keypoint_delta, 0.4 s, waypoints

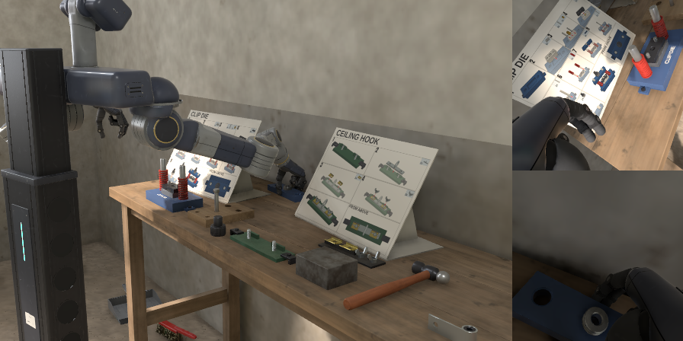R 110 508 1923, -12 97 21, 88 1 47, 50, tips 16 14 124, 24 79 125, 7 80 125, -10 43 55, -22 41 51. L -519 326 2021, 0 100 0, -100 0 0, 46, tips 15 -16 124, 24 -77 125, 6 -77 125, -10 -40 66, -21 -39 60. Base. Camera 526, 0 22 98, 100 0 0

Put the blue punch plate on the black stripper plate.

R523496433516501509492501490t501531493i499483498m499483496r500500500l501500500 L500500499501499501501499501t500500500i500500500m500500500r500500500l500500500 B500500500
